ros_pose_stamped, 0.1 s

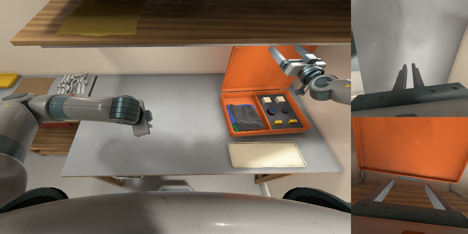R 729 -490 1150, 99 7 -8, -7 100 0, 110. L 449 121 960, 36 -7 -93, 91 25 33, 17. Base. Head 0 58. Camera 124 -2 1541, 53 0 -85, 0 -100 0
right_pose: {position: {x: 0.7287, y: -0.4900, z: 1.1496}, orientation: {x: -0.025, y: 0.733, z: 0.023, w: 0.679}}
right_gripper: {position: 0.1101}
left_pose: {position: {x: 0.4491, y: 0.1207, z: 0.9596}, orientation: {x: 0.608, y: 0.772, z: 0.083, w: 0.166}}
left_gripper: {position: 0.0168}
base: {forward: 0.0000, left: 0.0000, turn_left: 0.000}
head: {pan: 0.000, tilt: 1.014}

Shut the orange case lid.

right_pose: {position: {x: 0.7319, y: -0.4902, z: 1.1490}, orientation: {x: -0.026, y: 0.733, z: 0.023, w: 0.679}}
left_pose: {position: {x: 0.4494, y: 0.1206, z: 0.9594}, orientation: {x: 0.608, y: 0.772, z: 0.083, w: 0.166}}
base: {forward: 0.0000, left: -0.0001, turn_left: 0.000}
head: {pan: -0.003, tilt: 1.013}
